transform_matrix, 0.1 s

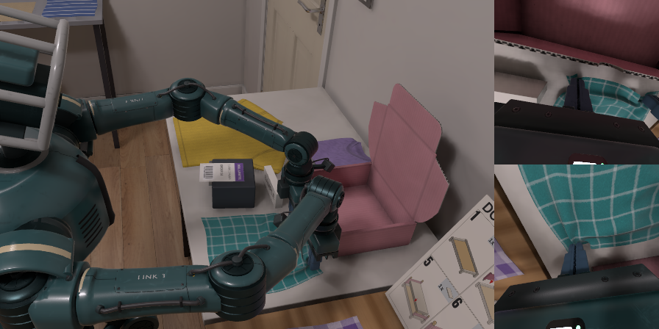R 583 -81 18, 1 -1 -100, 0 100 -1, 2. L 585 73 19, 1 -1 -100, 0 -100 1, 2. Base. Camera 249 -710 830, 20 76 -61, 97 -23 3
right matrix: -1.000 0.001 0.013 0.583 0.000 1.000 -0.008 -0.081 -0.013 -0.008 -1.000 0.018; gripper: 0.002
left matrix: 1.000 -0.001 0.008 0.585 -0.001 -1.000 -0.011 0.073 0.008 0.011 -1.000 0.019; gripper: 0.002
base: 0.000 0.000 0.000

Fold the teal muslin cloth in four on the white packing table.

right matrix: -0.999 0.001 0.040 0.576 0.000 1.000 -0.010 -0.081 -0.040 -0.010 -0.999 0.029; gripper: 0.000
left matrix: 1.000 -0.001 0.026 0.580 -0.001 -1.000 -0.012 0.073 0.026 0.012 -1.000 0.030; gripper: 0.000
